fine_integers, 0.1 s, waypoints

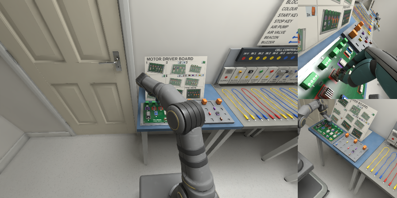R 518 45 53, -1 -1 -100, -4 -100 1, 2, tips 13 29 104, 13 49 105, 6 38 53. Base. Camera 23 154 550, 74 -5 -67, -6 -100 0
51770,4516,5303,31353,-667,-142,172,1317,2906,10360,1344,4867,10467,587,3808,5297,0,0,0

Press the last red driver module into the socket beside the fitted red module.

51759,4481,4565,31349,-798,-171,39,1371,3942,10096,1551,3792,10090,580,3721,5292,34,46,0
